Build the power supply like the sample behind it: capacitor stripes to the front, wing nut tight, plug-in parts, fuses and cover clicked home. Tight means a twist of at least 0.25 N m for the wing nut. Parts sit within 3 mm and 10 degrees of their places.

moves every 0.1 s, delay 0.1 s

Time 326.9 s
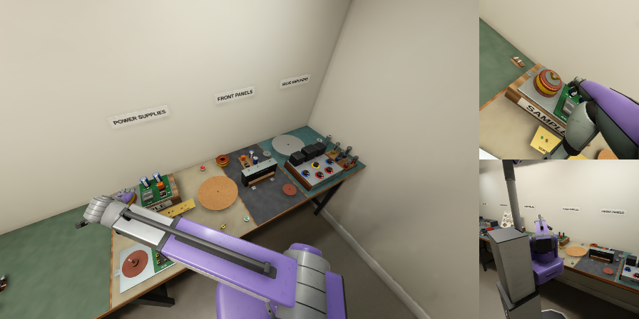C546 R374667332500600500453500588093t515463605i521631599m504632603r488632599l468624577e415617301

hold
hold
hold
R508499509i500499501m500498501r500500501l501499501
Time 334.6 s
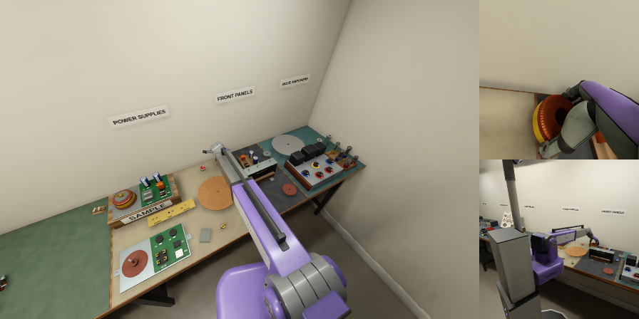C546 R465699445500600500513500599086t516498623i521601620m503598623r487594620l472594602e476647394

R489447475500492500500
R483458465500489500500
R478473456500486500500
R475482452500483500500t502558485m502480499
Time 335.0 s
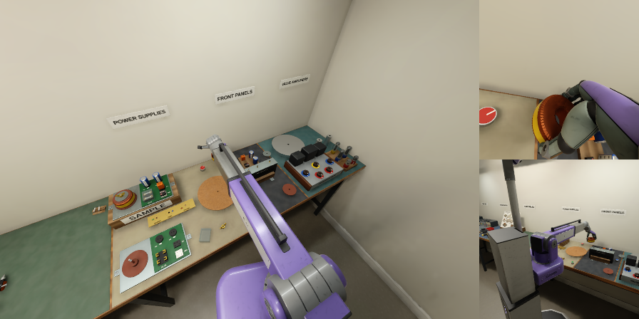C546 R460682435500600500501500600086t516498623i521601620m503598623r487594620l472594602e475631386

R474491449500481500500
R474494449500481500500
R474496449500481500500
R473496449499481500500
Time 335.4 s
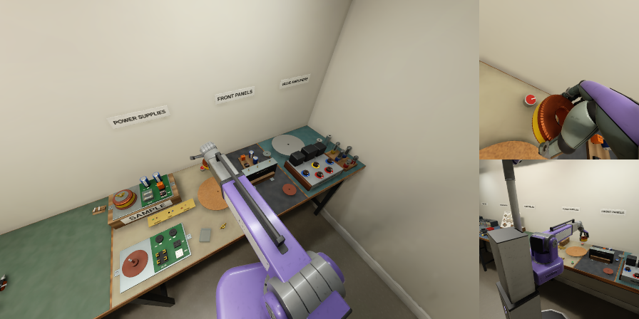C546 R449679415501600501476499597086t515498623i522601620m504598623r487594620l472594602e473628369

R474497449499481501500
R474497449499480501500
R474497449500480501500
R473496449500481500500
